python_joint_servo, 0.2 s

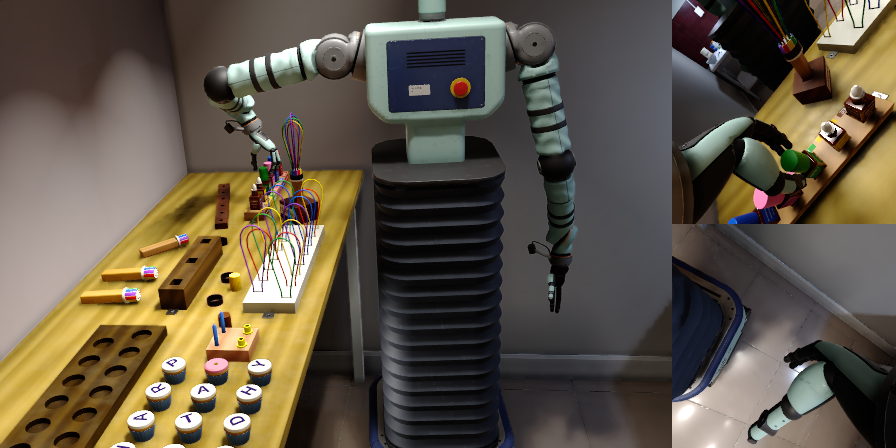R joints -11 13 -1 44 35 -50 17, 56 -335 555, -67 24 -70, 64 -27 -72, 81, tips 13 -10 103, 18 89 104, 3 90 105. L joints -1 80 -21 91 131 -87 -80, 281 490 927, 3 20 -98, 18 96 20, 36, tips 13 -15 105, 21 -63 106, 6 -64 105. Torso joints 371. Base. Camera -1832 150 1588, 93 6 -37, 4 -100 -6
right.servo_j([-0.185, 0.223, -0.010, 0.765, 0.602, -0.874, 0.292])
right.gripper.move(0.081)
right.move_thumb(0.013, -0.010, 0.103)
right.move_index(0.018, 0.089, 0.104)
right.move_middle(0.003, 0.090, 0.105)
left.servo_j([-0.009, 1.404, -0.359, 1.582, 2.293, -1.523, -1.390])
left.gripper.move(0.036)
left.move_thumb(0.013, -0.015, 0.105)
left.move_index(0.021, -0.063, 0.106)
left.move_middle(0.006, -0.064, 0.105)
torso.move(0.371)
base.move(0.000, 0.000, 0.000)

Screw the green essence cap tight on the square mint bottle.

left.servo_j([-0.160, 1.451, -0.281, 1.639, 2.250, -1.212, -1.145])
left.move_thumb(0.012, -0.015, 0.105)
